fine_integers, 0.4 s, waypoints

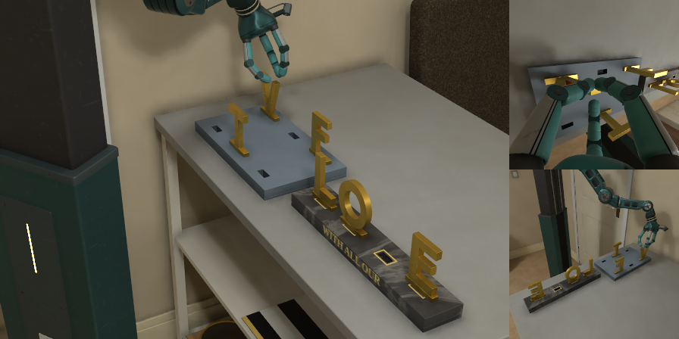R 579 -65 145, -10 -53 -84, -85 -40 36, 16, tips 0 -7 154, 7 4 154, -28 16 153. Base. Camera -932 -859 895, 75 42 -51, 49 -87 -1
57915,-6508,14534,22411,-12918,2520,1564,0,-704,15360,730,422,15373,-2848,1644,15278,0,0,0

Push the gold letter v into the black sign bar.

57178,-6842,11565,22455,-12928,2491,0,0,-452,15255,384,253,15214,-2030,1161,15280,0,1,3
